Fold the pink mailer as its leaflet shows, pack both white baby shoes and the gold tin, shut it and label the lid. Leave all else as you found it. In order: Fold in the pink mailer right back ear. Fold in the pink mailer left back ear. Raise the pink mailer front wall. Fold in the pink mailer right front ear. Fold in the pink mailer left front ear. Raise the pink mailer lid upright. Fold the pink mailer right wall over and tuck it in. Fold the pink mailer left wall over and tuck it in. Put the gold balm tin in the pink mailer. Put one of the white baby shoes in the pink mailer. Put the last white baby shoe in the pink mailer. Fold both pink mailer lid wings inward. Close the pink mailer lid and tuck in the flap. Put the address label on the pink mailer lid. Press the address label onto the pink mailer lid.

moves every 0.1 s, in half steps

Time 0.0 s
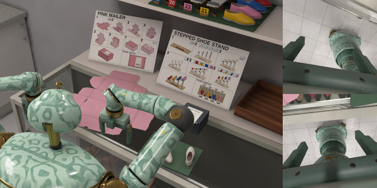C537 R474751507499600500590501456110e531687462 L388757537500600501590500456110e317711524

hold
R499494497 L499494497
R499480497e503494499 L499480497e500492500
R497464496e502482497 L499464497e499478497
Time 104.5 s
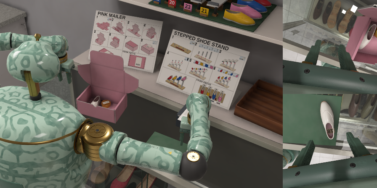C537 R552753498499600501598501478074e538703427 L408744600504600509593499462040e335682578

hold
hold
hold
R503528523498504499494
R508560543498508499492
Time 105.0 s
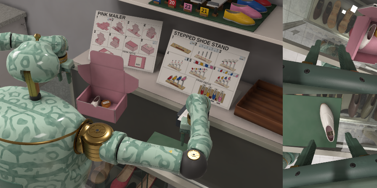C537 R553757501500600500597500476066e538703429 L408744599504600509593499462040e336682578

R509580542
R505584524503504499500
R501568507
R500546500
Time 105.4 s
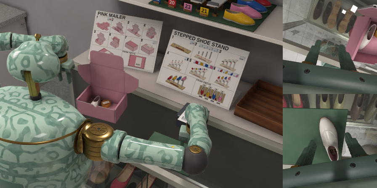C537 R554772506500600500596500473066e540706435 L409744599504600509593499462040e336682578

R500522500
R500508500500500500460
R498500499500500500460
R498498499500500500474
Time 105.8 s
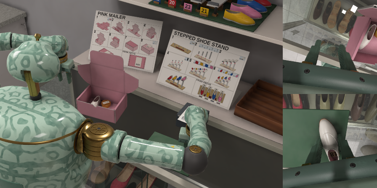C537 R554774506500600500596500473033e540706436 L408744600504600509593499462040e335682578

hold
hold
hold
R497444501500500500493
R492392507
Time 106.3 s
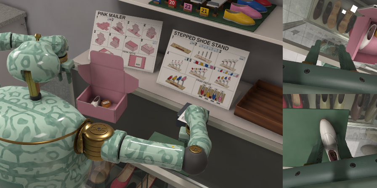C537 R554773506500600500596500473031e540706435 L408744600504600509593499462040e335682578

R467384530500502500500
R441412556e512478553
R418444580498504499500e512476576
R408472590
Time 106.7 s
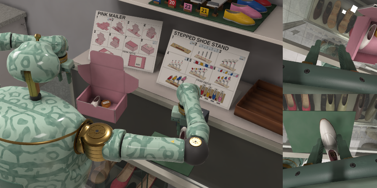C537 R543751516500600500596500472031e541701444 L408744600504600509593499462040e335682578

R400488593500504500500
R399492594502506501500
R401492594502506501500
R401492594502506501500
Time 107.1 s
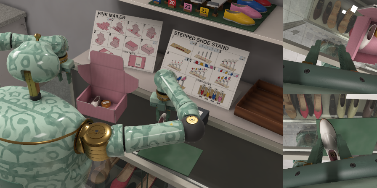C537 R522749536500600500595499468031e541698466 L408744600504600509593499462040e336682578

R401492594
R402492592502504501500
R401494591502504501500
R399496590502504501500
